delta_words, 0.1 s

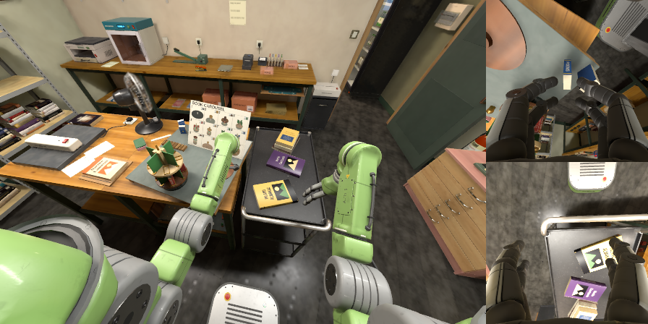R 319 576 306, 0 100 0, -98 0 17, 126, tips 18 -74 147, 18 74 147, -18 74 147, -18 -74 147. L -142 639 428, -33 94 -8, 24 0 -97, 28, tips 19 22 146, 18 -22 146, -18 -22 146, -18 22 146. Base. Head 10 48. Camera 790, 0 75 67, 100 0 0

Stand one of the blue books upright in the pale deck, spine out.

R near 1 L down 10 near 2 tipaway 0 open 1t500500500i500500500m500500500r500500500 B500500500
